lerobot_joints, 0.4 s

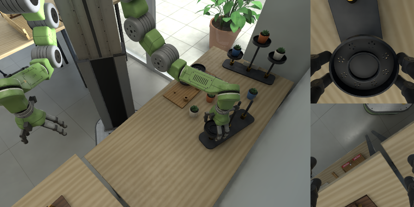R joints 9 -39 74 81 113 156 14, 387 -246 241, 0 0 -100, 0 100 0, 126, tips 18 -74 147, 18 74 147, -18 74 147, -18 -74 147. L joints 37 9 33 52 142 115 -70, 461 481 107, 0 0 -100, 100 8 0, 91, tips 19 56 147, 18 -51 147, -18 -51 147, -18 56 146. Torso joints 834. Base. Camera 879 108 930, -60 13 -79, 23 97 -2
{"right_j1.pos": 9.2, "right_j2.pos": -39.3, "right_j3.pos": 74.0, "right_j4.pos": 81.1, "right_j5.pos": 113.0, "right_j6.pos": 156.1, "right_j7.pos": 13.7, "right_grip.pos": 100, "right_thumb_x.pos": 18.4, "right_thumb_y.pos": -73.8, "right_thumb_z.pos": 146.7, "right_index_x.pos": 18.4, "right_index_y.pos": 73.6, "right_index_z.pos": 146.7, "right_middle_x.pos": -18.4, "right_middle_y.pos": 73.6, "right_middle_z.pos": 146.7, "right_ring_x.pos": -18.4, "right_ring_y.pos": -73.6, "right_ring_z.pos": 146.7, "left_j1.pos": 36.6, "left_j2.pos": 9.2, "left_j3.pos": 33.1, "left_j4.pos": 51.7, "left_j5.pos": 141.8, "left_j6.pos": 115.1, "left_j7.pos": -70.2, "left_grip.pos": 72, "left_thumb_x.pos": 18.8, "left_thumb_y.pos": 56.0, "left_thumb_z.pos": 147.3, "left_index_x.pos": 18.4, "left_index_y.pos": -51.3, "left_index_z.pos": 146.7, "left_middle_x.pos": -18.4, "left_middle_y.pos": -51.4, "left_middle_z.pos": 146.7, "left_ring_x.pos": -18.4, "left_ring_y.pos": 55.7, "left_ring_z.pos": 146.1, "t1.pos": 834.0, "forward.pos": 0.0, "left.pos": 0.0, "turn_left.pos": 0.0}

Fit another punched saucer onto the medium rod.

{"right_j1.pos": 9.2, "right_j2.pos": -39.4, "right_j3.pos": 74.0, "right_j4.pos": 81.1, "right_j5.pos": 113.0, "right_j6.pos": 156.1, "right_j7.pos": 13.7, "right_grip.pos": 100, "right_thumb_x.pos": 18.4, "right_thumb_y.pos": -73.8, "right_thumb_z.pos": 146.7, "right_index_x.pos": 18.4, "right_index_y.pos": 73.6, "right_index_z.pos": 146.7, "right_middle_x.pos": -18.4, "right_middle_y.pos": 73.6, "right_middle_z.pos": 146.7, "right_ring_x.pos": -18.4, "right_ring_y.pos": -73.6, "right_ring_z.pos": 146.7, "left_j1.pos": 36.8, "left_j2.pos": 7.3, "left_j3.pos": 36.6, "left_j4.pos": 53.1, "left_j5.pos": 139.3, "left_j6.pos": 119.6, "left_j7.pos": -72.8, "left_grip.pos": 89, "left_thumb_x.pos": 18.8, "left_thumb_y.pos": 64.5, "left_thumb_z.pos": 146.3, "left_index_x.pos": 18.4, "left_index_y.pos": -63.2, "left_index_z.pos": 146.7, "left_middle_x.pos": -18.4, "left_middle_y.pos": -63.3, "left_middle_z.pos": 146.7, "left_ring_x.pos": -18.4, "left_ring_y.pos": 63.7, "left_ring_z.pos": 146.2, "t1.pos": 834.0, "forward.pos": 0.0, "left.pos": 0.0, "turn_left.pos": 0.0}
